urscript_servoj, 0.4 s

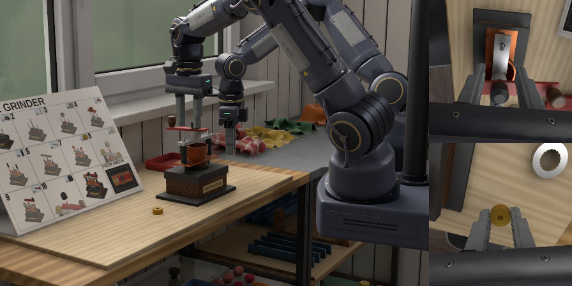R joints 0 41 22 99 -41 57 -147, 466 -99 105, -1 0 -100, 22 -98 0, 24. L joints -17 38 7 82 -24 71 -67, 507 76 205, 0 0 -100, 99 -17 0, 36. Torso joints 507. Base. Camera -208 1578 520, 39 -90 -22, -92 -40 0
servoj([-0.0087, 0.7180, 0.3902, 1.7230, -0.7112, 1.0004, -2.5601]) # right
rq_move(200) # right
servoj([-0.2948, 0.6563, 0.1286, 1.4236, -0.4274, 1.2394, -1.1656]) # left
rq_move(171) # left
set_torso([0.507])
set_base([0.000, 0.000, 0.0000])

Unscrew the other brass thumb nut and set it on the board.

servoj([0.0256, 0.7855, 0.2782, 1.8047, -0.7878, 0.8106, -2.3745]) # right
rq_move(254) # right
servoj([-0.2922, 0.6546, 0.1292, 1.4254, -0.4260, 1.2373, -1.1680]) # left
set_base([0.000, 0.000, 0.0003])
